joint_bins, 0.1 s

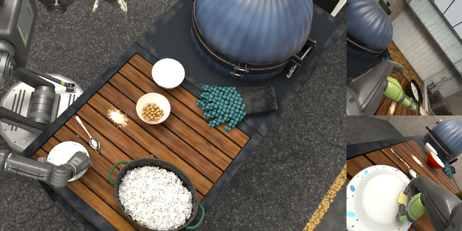R joints -17 57 14 88 97 -74 -80, 327 -446 757, 1 3 -100, 46 89 3, 19, tips 17 19 106, 18 62 108, 6 43 74, -10 40 66, -21 39 60. L joints 12 14 6 140 -120 69 -104, 408 90 1115, 14 -99 -3, -99 -14 5, 96, tips 15 12 123, 21 -106 124, 4 -106 125, -13 -107 122, -28 -104 102. Torso joints 401. Camera 616 -983 2546, 5 41 -91, 100 6 8

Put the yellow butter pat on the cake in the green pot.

128 128 128 128 128 128 128 37 129 129 128 128 128 128 128 128 126 128 128 126 128 128 126 128 128 128 128 128 128 128 255 128 128 128 128 128 128 128 128 128 128 128 128 128 128 128 128
